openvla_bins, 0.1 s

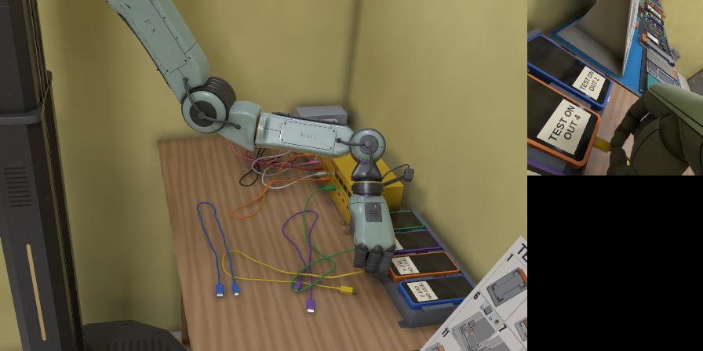R 227 202 1273, -7 85 52, 7 52 -85, 0, tips 19 49 130, 25 64 132, 8 54 75, -13 52 67. Base. Camera 830, 5 -87 -49

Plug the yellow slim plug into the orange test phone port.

130 128 128 131 128 122 0 128 125 130 127 131 130 128 128 127 128 128 128 128 128 128
